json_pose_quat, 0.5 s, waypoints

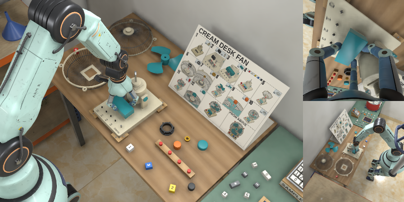R 425 68 72, 4 -5 -100, 100 -2 4, 51, tips 0 -41 147, 26 16 146, -25 16 146. Base. Camera -18 -579 1168, 39 43 -81, 74 -67 0
{"arm": {"position": [0.425, 0.068, 0.072], "rotation": [0.031, 0.713, 0.701, -0.003], "gripper": 0.051, "thumb": [0.000, -0.041, 0.147], "index": [0.026, 0.016, 0.146], "middle": [-0.025, 0.016, 0.146]}, "base": [0.000, 0.000, 0.000]}

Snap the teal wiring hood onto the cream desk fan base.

{"arm": {"position": [0.425, 0.068, 0.063], "gripper": 0.036, "thumb": [0.000, -0.024, 0.144], "index": [0.025, 0.006, 0.143], "middle": [-0.025, 0.006, 0.144]}}
